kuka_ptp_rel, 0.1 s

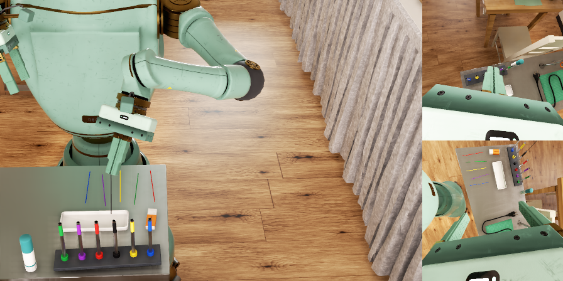R joints 104 48 -52 138 -116 118 -41, 366 -135 306, 29 33 -90, 95 0 30, 110. L joints 93 31 -64 100 -146 97 11, 618 86 255, 56 -30 -78, -41 -91 5, 1. Torso joints 256. Camera 1615 172 1098, -79 9 -61, 8 100 4

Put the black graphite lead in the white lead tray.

L: PTP_REL {A1 -1.21, A2 0.38, A3 1.36, A4 1.11, A5 0.29, A6 0.51, A7 3.28}
L: GRIP(3.2)
